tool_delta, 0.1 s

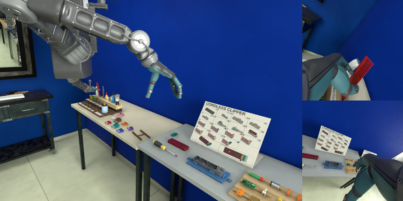R 52 193 701, 0 100 0, 98 0 22, 96, tips 15 -12 123, 21 106 124, 4 106 125, -13 107 122. L -575 517 2008, 71 33 62, 68 -14 -71, 19, tips 15 -24 124, 15 -70 125, 6 -45 64, -10 -43 57. Base. Camera 1534, 1 30 95, 100 -3 0

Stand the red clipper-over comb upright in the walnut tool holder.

R500500500 L499505505503496504485t499492499i501507499m500500501r500500500 B500500500
